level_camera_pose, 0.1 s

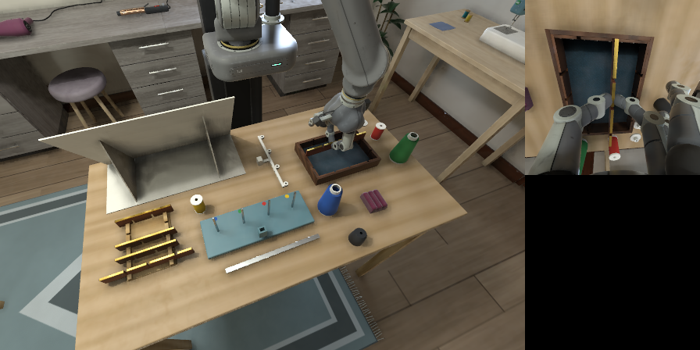R 228 548 524, 2 99 12, -35 -11 93, 0, tips 0 -12 175, 30 98 176, 0 10 177, -30 98 176. Camera 1418, 0 81 58, 100 0 0
R557637381502599512465489593000t500500500i500500500m500500500r500500500

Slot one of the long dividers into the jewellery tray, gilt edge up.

R557637381501599512465489593000t500517492m500474485
